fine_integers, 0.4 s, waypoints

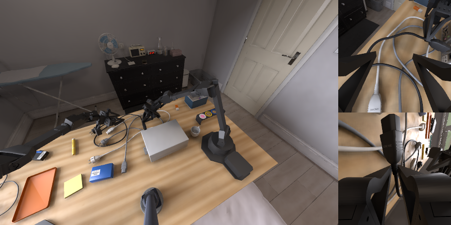R 436 -116 60, -4 81 -59, 8 59 80, 10. L 507 16 92, 17 -78 -61, -94 -31 14, 66. Camera -89 -38 669, 61 -33 -72, -47 -88 0
43552,-11647,5951,-793,-27424,-13896,1001,50704,1574,9192,19671,-13251,8449,6600

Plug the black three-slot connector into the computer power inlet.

41965,-10796,5751,-1061,-27367,-13452,527,50693,1646,9151,19840,-13219,8387,6600
